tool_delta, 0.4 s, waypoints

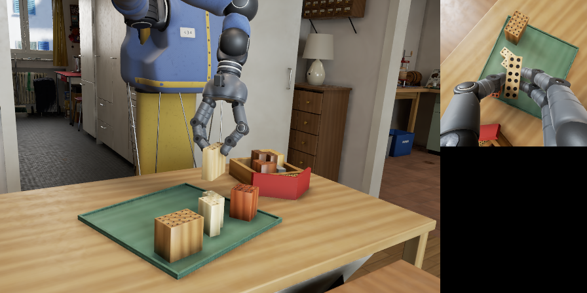R 1 215 881, -12 92 -36, -94 1 33, 22, tips 0 -24 176, 15 21 178, -15 20 178. Camera 405, 1 24 97, 100 -5 0

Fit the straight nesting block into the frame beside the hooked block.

R360450442516498459485t500515494i500487496m500488496
